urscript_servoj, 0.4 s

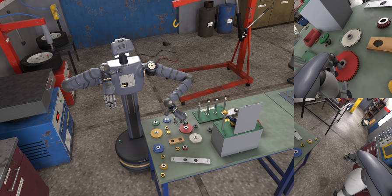R joints 116 39 -76 108 -96 99 -112, 493 -128 411, 0 0 -100, 100 0 0, 96, tips 15 -12 123, 21 106 124, 4 106 125, -13 107 122, -28 104 102. L joints 55 64 -77 119 33 -94 111, 469 349 27, 0 0 -100, -58 -81 0, 21, tips 17 -22 106, 17 -72 108, 6 -43 74, -10 -40 66, -22 -39 60. Torso joints 716. Base. Camera 1619 -62 1230, -79 11 -60, 21 97 -9
servoj([2.0255, 0.6853, -1.3313, 1.8920, -1.6733, 1.7280, -1.9601]) # right
rq_move(0) # right
set_thumb([0.015, -0.012, 0.123]) # right
set_index([0.021, 0.106, 0.124]) # right
set_middle([0.004, 0.106, 0.125]) # right
set_ring([-0.013, 0.107, 0.122]) # right
set_little([-0.028, 0.104, 0.102]) # right
servoj([0.9629, 1.1157, -1.3400, 2.0781, 0.5831, -1.6466, 1.9352]) # left
rq_move(199) # left
set_thumb([0.017, -0.022, 0.106]) # left
set_index([0.017, -0.072, 0.108]) # left
set_middle([0.006, -0.043, 0.074]) # left
set_ring([-0.010, -0.040, 0.066]) # left
set_little([-0.022, -0.039, 0.060]) # left
set_torso([0.716])
set_base([0.000, 0.000, 0.0000])

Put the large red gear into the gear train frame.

servoj([0.9674, 1.1219, -1.3348, 2.0679, 0.5889, -1.6372, 1.9205]) # left
rq_move(198) # left
set_thumb([0.017, -0.021, 0.106]) # left
set_index([0.016, -0.072, 0.107]) # left
set_ring([-0.010, -0.040, 0.067]) # left
set_little([-0.021, -0.039, 0.060]) # left
set_base([0.000, 0.000, -0.0002])
